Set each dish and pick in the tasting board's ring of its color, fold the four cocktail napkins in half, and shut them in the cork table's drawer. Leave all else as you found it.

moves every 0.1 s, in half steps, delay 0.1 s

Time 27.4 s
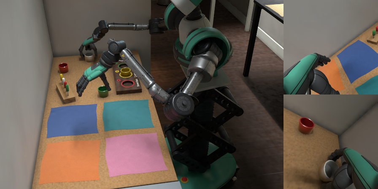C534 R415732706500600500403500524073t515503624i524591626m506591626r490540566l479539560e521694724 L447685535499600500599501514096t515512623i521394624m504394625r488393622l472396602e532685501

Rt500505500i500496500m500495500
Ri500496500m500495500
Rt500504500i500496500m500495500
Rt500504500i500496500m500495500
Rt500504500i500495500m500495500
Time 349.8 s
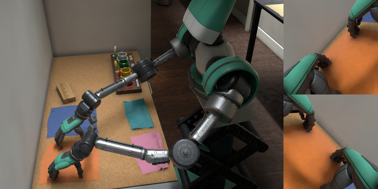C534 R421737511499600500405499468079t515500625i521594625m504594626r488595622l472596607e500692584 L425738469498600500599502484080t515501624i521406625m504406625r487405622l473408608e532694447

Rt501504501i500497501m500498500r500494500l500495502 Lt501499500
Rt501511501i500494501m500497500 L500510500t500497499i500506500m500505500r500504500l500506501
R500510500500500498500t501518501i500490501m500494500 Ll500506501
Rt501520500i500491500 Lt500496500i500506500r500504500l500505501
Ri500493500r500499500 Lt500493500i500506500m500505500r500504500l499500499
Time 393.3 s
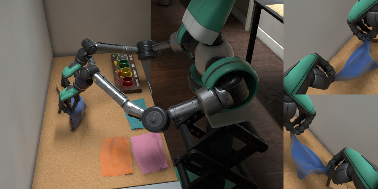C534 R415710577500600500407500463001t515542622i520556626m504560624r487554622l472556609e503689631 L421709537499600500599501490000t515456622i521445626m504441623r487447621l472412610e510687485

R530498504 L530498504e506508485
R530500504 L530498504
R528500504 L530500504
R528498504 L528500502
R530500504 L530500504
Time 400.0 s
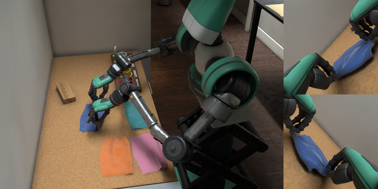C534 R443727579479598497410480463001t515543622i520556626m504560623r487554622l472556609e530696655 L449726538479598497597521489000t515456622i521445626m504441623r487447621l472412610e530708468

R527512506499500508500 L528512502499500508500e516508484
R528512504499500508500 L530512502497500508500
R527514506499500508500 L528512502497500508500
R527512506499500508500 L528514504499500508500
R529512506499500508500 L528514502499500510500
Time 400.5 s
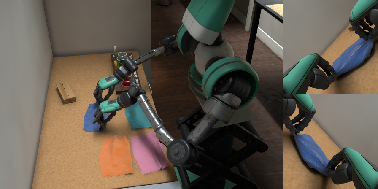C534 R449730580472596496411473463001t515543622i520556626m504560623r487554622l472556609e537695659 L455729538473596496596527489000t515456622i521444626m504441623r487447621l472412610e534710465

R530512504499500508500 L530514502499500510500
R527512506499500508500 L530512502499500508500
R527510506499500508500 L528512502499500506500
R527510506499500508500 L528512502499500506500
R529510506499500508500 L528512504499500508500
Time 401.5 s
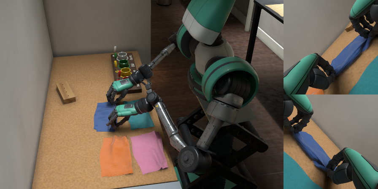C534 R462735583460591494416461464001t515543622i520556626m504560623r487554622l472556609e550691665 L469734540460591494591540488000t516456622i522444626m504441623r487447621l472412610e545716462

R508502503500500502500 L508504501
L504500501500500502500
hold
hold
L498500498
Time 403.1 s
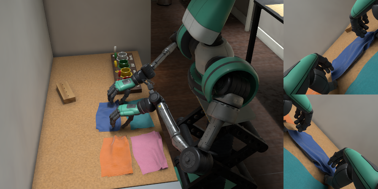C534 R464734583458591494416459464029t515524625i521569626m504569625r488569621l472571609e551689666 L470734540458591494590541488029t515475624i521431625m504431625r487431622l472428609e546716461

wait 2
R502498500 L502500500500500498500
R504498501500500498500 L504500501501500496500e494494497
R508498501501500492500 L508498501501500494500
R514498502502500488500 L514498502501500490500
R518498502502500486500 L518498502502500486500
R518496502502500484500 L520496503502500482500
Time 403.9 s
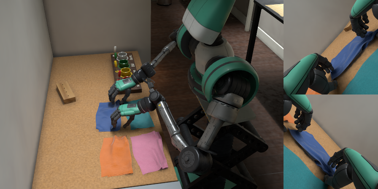C534 R466734584464593495414464463029t515524625i521569626m504569625r488569621l472571609e550687667 L472734540463593495593536489029t515475624i521431625m504431625r487431622l472428609e545715461

R516494502502500484500 L518494504502500482500
R516490502502500482500 L516490504502500482500
R512484502502500482500 L512484502502500484500
R506476501504500484500 L508476501502500484500
R504472501502500484500 L504472501502500484500
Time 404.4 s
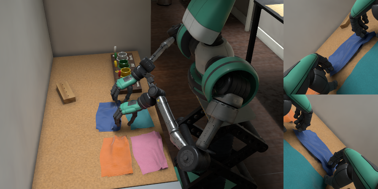C534 R470732584477597497410478463029t515524625i521569626m504569625r488569621l472571609e548683668 L477732541477597497597523489029t515475624i521431625m504431625r487431622l472428609e544716463

R502470500502500484500 L502470500502500484500
R502470500502500484500 L502470500502500484500
R500474500502500488500 L502474500502502486500
R500480500501500492500 L502480500501500490500
R500488500501500494500 L500488500
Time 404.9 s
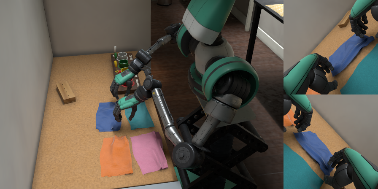C534 R471726584489599498408489463029t515524625i521569626m504569625r488569621l472571609e543681668 L478725541490599499599510489029t515475624i521431625m504431625r487431622l472428609e539715467

R502492498 L500492500500500498500
hold
R500498500
L500500500
hold
B499500500
B492499500
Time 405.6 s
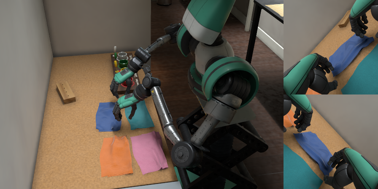C534 R471724584491600499408491463029t515524625i521569626m504569625r488569621l472571609e543681668 L478724541491600499599509489029t515475624i521431625m504431625r487431622l472428609e538714468

B478497501
B461494501
B448492502
B441491502
B439492502
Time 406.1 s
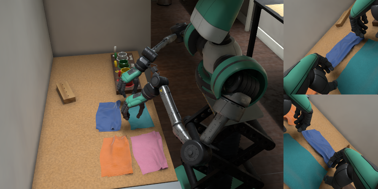C534 R484725587492600499408492462029t515524625i521569626m504569625r488569621l472571609e555681671 L490724544492600499599508489029t515475624i521431625m504431625r487431622l472428609e551714471

B443492501
B452493501
B466495501
B482498501
B494498500
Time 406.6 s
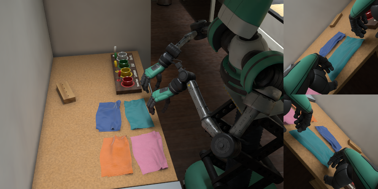C534 R510724595491600498408491462029t515524625i521569626m504569625r488569621l472571609e580681678 L517724552491600499599509490029t515475624i521431625m504431625r487431622l472428609e577714478

B496494500
B492488500
B486482500
B481477500
B476472500
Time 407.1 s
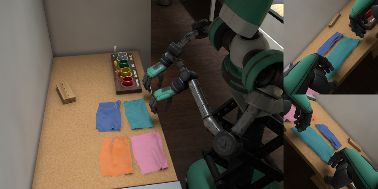C534 R512724599492600499408492462029t515524625i521569626m504569625r488569621l472571609e583681683 L519724555492600499599508490029t515475624i521431625m504431625r487431622l472428609e580714483

B473468500
B471465500
B469462500
B467459500
B466457500
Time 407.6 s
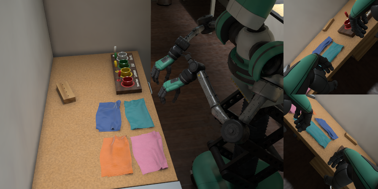C534 R524724617491600499408491462029t515524625i521569626m504569625r488569621l472571609e594681701 L530724574491600499599508490029t515475624i521431625m504431625r487431622l472428609e592714501

B465457500
B465457500
B466459500
B468461501
B470463500
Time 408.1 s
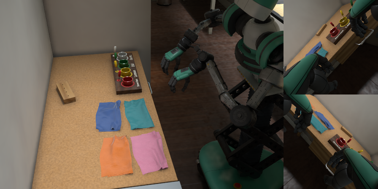C534 R539724643491600499408491462029t515524625i521569626m504569625r488569621l472571609e611681729 L546724600491600499599509490029t515475624i521431625m504431625r487431622l472428609e608714529

B473466500
B477470500
B480476500
B484481500
B488486500
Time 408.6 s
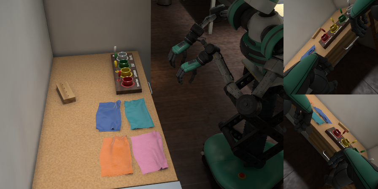C534 R549724659491600498408491462029t515524625i521569626m504569625r488569621l472571609e619681743 L555724616491600498599509490029t515475624i521431625m504431625r487431622l472428609e616714543

B493491500
hold
hold
hold
hold
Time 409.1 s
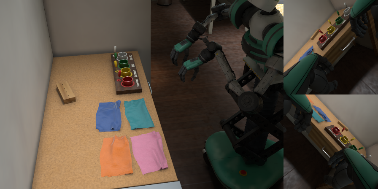C534 R551724663491600498408491462029t515524625i521569626m504569625r488569621l472571609e622681747 L558724620491600499599509490029t515475624i521431625m504431625r487431622l472428609e619714547

hold
hold
hold
hold
hold
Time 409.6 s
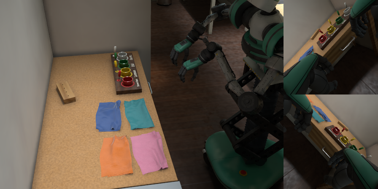C534 R551724663491600499408491462029t515524625i521569626m504569625r488569621l472571609e622681747 L558724620491600499599509490029t515475624i521431625m504431625r487431622l472428609e619714547

Re507518495
Re514544486
Re521564477
Re525572469
R500498498e528576461
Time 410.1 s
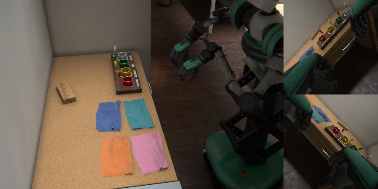C534 R551724663491600498408491462029t515524625i521569626m504569625r488569621l472571609e624688745 L558724620491600499599508490029t515475624i521431625m504431625r487431622l472428609e619714547

Re529578454
Re528576447
R500500500e527574441
Re525570435
Re526566429
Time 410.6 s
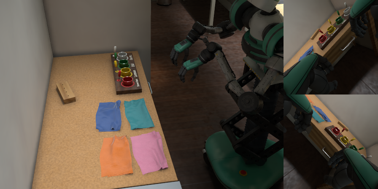C534 R551724663491600498408491462029t515524625i521569626m504569625r488569621l472571609e631707733 L558724620491600499599508490029t515475624i521431625m504431625r487431622l472428609e619714547

R500498498e523562424
Re521556420
R498500500500500502500t500497500i500503500m500503500r500503500l501503500e522544430
R496504499499500506500e524524459
R490512501496502512500m500503500r500503500e531510484
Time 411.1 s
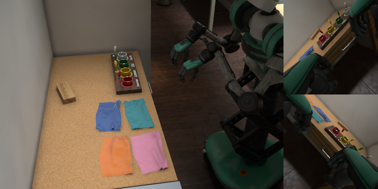C534 R551724663491600498408491462030t515524625i521569626m504569625r488570621l472572609e637722715 L558724620491600499599509490029t515475624i521431625m504431625r487431622l472428609e619714547

R484520500493502519500l500501500
R478528499490502527500
R476534499490504531500
R476534499487504533500
R476534501487504533500
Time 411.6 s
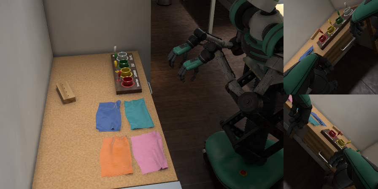C534 R546730663474596493410473465035t515522625i521572626m504572625r488573621l473574609e649723712 L558724620491600499599509490029t515475624i521431625m504431625r487431622l472428609e619714547

R476536501487504533500
R474536500487504533500
R474534498487504533500
R474534498488504531500
R474536498488504531500
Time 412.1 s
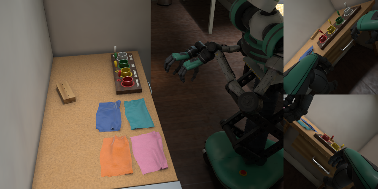C534 R539738662449584484421446472035t515522625i521572626m504572625r488573621l473574609e660723708 L558724620491600499599509490029t515475624i521431625m504431625r487431622l472428609e619714547

R474536498489502533500
R476532499489504533500
R480528499487504533500
R480526499488504531500
R470530500490502525500
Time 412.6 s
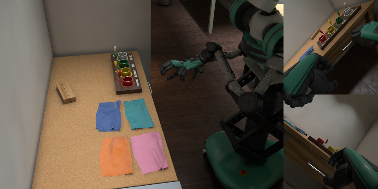C534 R532746662428566478437424480035t515522625i521572626m504572625r488573621l473574609e661724703 L558724620491600499599509490029t515475624i521431625m504431625r487431622l472428609e619714547

R458534498493502521500
R446538496495502520500
R442538496495502520500
R442534494496502516500
R447530492496502512500
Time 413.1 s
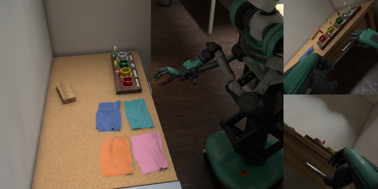C534 R520754661416548476453412487035t515522625i521572626m504572625r488573621l473574609e648728699 L558724620491600499599509490029t515475624i521431625m504431625r487431622l472428609e619714547

R453524491
R461520492
R469516494
R477512495
R484506496
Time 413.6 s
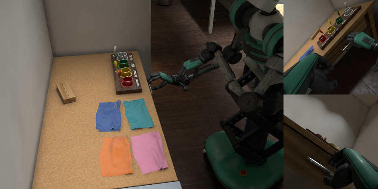C534 R509760659413543476458410489035t515522625i521572626m504572625r488573621l473574609e634729695 L558724620491600499599509490029t515475624i521431625m504431625r487431622l472428609e619714547

R492504497
hold
hold
hold
Rt500505500i500495500m500495500r500496500l500497500
R498500500t500506500i500494500r500495500l500496500
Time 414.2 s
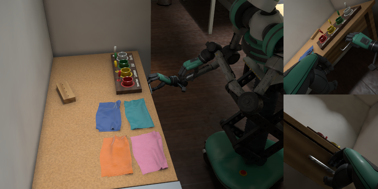C534 R507761659413544476458410489035t515522625i521572626m504572625r488573621l473574609e632728694 L558724620491600499599509490029t515475624i521431625m504431625r487431622l472428609e619714547

Ri500494500m500495500
Rt500505500i500494500m500495500r500495500l500495500
Rt500505500i500494500m500495500r500495500l500495500
Ri500494500m500495500r500495500l500495500
Rt500504500i500494500m500495500r500495500l500495500
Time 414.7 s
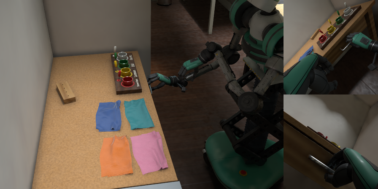C534 R506761659413544476458410489018t515530625i521562626m504564625r488564621l472567610e631728693 L558724620491600499599509490029t515475624i521431625m504431625r487431622l472428609e619714547

Rt500505500i500494500m500495500r500495500l500494500
Rt500505500i500493500m500495500r500495500l500494500
Rt500505500i500493500m500495500r500495500l500494500
Rt500500499m500495500r500495500l500494500
Ri500496499m500495500r500495500l500494500
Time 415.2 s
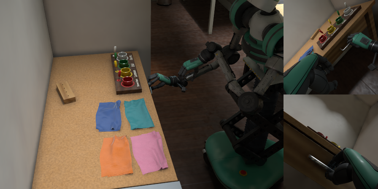C534 R507762659413544476458410489005t515535625i521554627m504556626r488557622l472559610e631728693 L558724620491600499599509490029t515475624i521431625m504431625r487431622l472428609e619714547

Rt500505498i500494498m500499499r500494500l500493500
Rt501520494i499488496m500497498r500492500l500493500
Rt503532487i498483492m500495496
Rt504536483i497479490m500493496l502497499
Rr501495497l502495498
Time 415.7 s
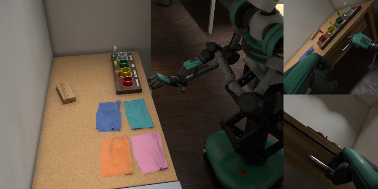C534 R506762659413544476458410488000t515537624i522551626m504551623r487549622l472552611e631728693 L558724620491600499599508490029t515475624i521431625m504431625r487431622l472428609e619714547

R502498500r501495497
R502498500l501495498
Rm501497499r501497498
R500500500
hold
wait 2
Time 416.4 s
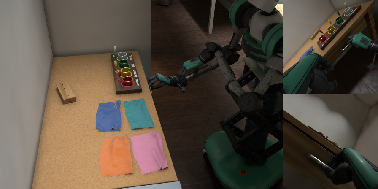C534 R506762659413544476458410488000t516538624i522551626m505549623r488548621l472552610e631728693 L558724620491600499599509490029t515475624i521431625m504431625r487431622l472428609e619714547

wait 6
R502498500
R504498501
R508498501
R512498502
R520498503
R528498504
R536498505
R542498506
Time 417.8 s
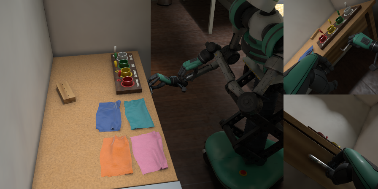C534 R507762659413544476458410488000t516538624i522552626m505550623r488548621l472552610e633728694 L557724620492600499599508490029t515475624i521431625m504431625r487431622l472428609e619714547

R546498506
R550498507
R551498507
R553498508
R551498507
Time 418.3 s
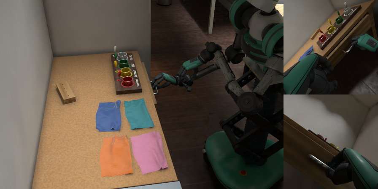C534 R516762660413544476458410488000t516538624i522552626m505550623r488548621l472552610e641729696 L558724620492600499599508490029t515475624i521431625m504431625r487431622l472428609e619714547

R551498507
R551498507
R551498507
R551498507
R551498507
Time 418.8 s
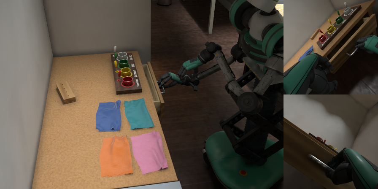C534 R526762662413544476458410488000t516538624i522552626m505550623r488548621l472552610e650728698 L558724620491600499599508490029t515475624i521431625m504431625r487431622l472428609e619714547

R553498508
R553498508
R553498508
R551498507
R551498507
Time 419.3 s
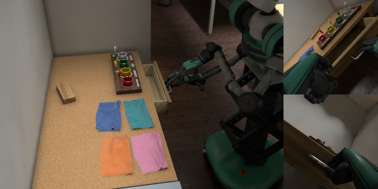C534 R536762663413544476458410488000t516538624i522552626m505550623r488548621l472552610e659726700 L558724620491600499599508490029t515475624i521431625m504431625r487431622l472428609e619714547

R551498507
R551498507
R548498507
R542498506
R532498504
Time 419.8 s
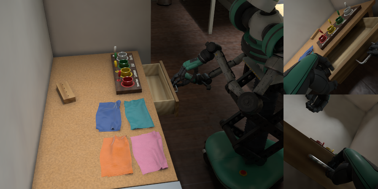C534 R545762664413544476458410488000t516538624i522552626m505550623r488548621l472552610e667723701 L558724620491600499599508490029t515475624i521431625m504431625r487431622l472428609e619714547

R524498503
hold
hold
hold
R514498502
R518498503
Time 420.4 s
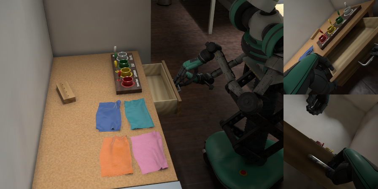C534 R548762665413544476458410488000t516538624i522552626m505550623r488548621l472552610e669722702 L558724620491600499599508490029t515475624i521431625m504431625r487431622l472428609e619714547

R522498503
R524498503
R526498504
R526498504
R526498504
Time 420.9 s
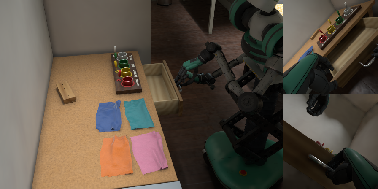C534 R550762665413544476458410488000t516538624i522552626m505550623r488548621l472552610e670721702 L558724620491600499599508490029t515475624i521431625m504431625r487431622l472428609e619714547

R524498503
R524498503
R524498501
R526498502
R526498504
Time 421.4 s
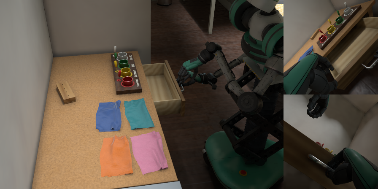C534 R553762665413544476458410487000t516538624i522552626m505550623r488548621l472552610e673720702 L558724620491600499599508490029t515475624i521431625m504431625r487431622l472428609e619714547

R526498504
R524498503
R524498501
R524498501
R526498504
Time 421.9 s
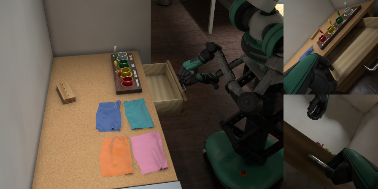C534 R556762666413544476458410487000t515538624i522552626m505550623r488548621l472552610e675718703 L558724620491600499599508490029t515475624i521431625m504431625r487431622l472428609e619714547

R526498504
R526498502
R524498501
R524498501
R526498504
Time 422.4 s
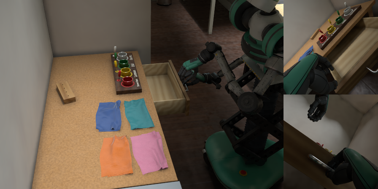C534 R560762666413544476458410487000t515538624i522552626m505550623r488548621l472552610e677717703 L558724620491600499599508490029t515475624i521431625m504431625r487431622l472428609e619714547

R526498504
R526498502
R524498501
R524498501
R526498502
